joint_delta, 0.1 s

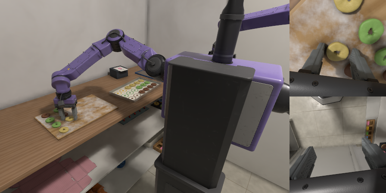R joints 144 8 69 100 116 90 -132, 355 56 267, 0 0 -100, 0 100 0, 94. L joints 147 66 -114 96 91 -70 -105, -161 639 21, 0 1 -100, -62 78 0, 53. Torso joints 692. Base. Camera -547 -98 534, 74 50 -46, 57 -82 2

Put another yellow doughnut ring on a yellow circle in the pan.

L500500500500500500500484 B500500500
